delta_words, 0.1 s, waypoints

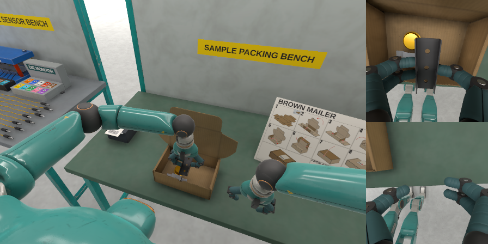R 203 630 325, 0 98 22, 93 8 -35, 57, tips 0 -38 135, 12 36 136, -12 36 136. L 8 648 491, 5 99 12, 95 -1 -31, 29, tips 0 23 129, 12 -24 130, -12 -23 129. Base. Camera 752, -1 65 76, 100 1 0

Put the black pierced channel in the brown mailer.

R right 0 cw 1 open 1t500500499i500500500m500500500 L right 27 down 4 near 8 tipaway 1 cw 1 close 15t500490496i500508498m500508497 B500500500
